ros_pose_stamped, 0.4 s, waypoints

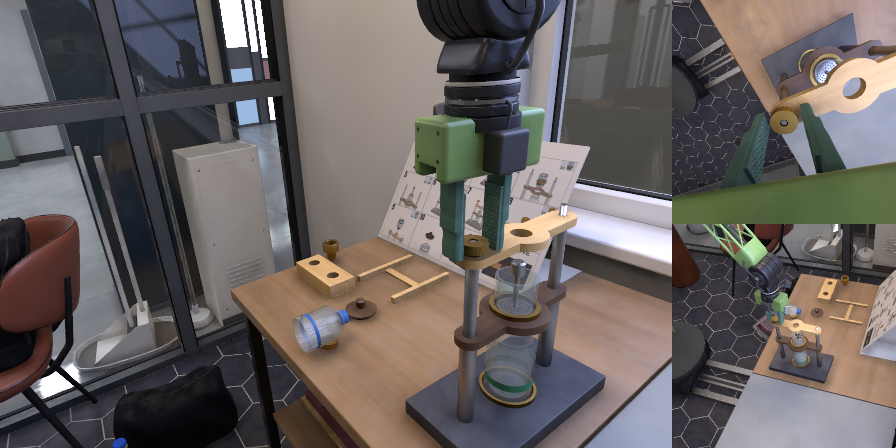R 943 -200 249, 0 1 -100, 98 -18 0, 39. Base. Camera 625 -454 445, 49 79 -37, 83 -55 -8
pose: {position: {x: 0.9433, y: -0.2003, z: 0.2490}, orientation: {x: -0.768, y: -0.640, z: -0.002, w: 0.002}}
gripper: {position: 0.0394}
base: {forward: 0.0000, left: 0.0000, turn_left: 0.000}

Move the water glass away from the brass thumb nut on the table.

pose: {position: {x: 0.9433, y: -0.2003, z: 0.2570}, orientation: {x: -0.768, y: -0.641, z: -0.001, w: 0.002}}
base: {forward: -0.0003, left: 0.0000, turn_left: 0.000}
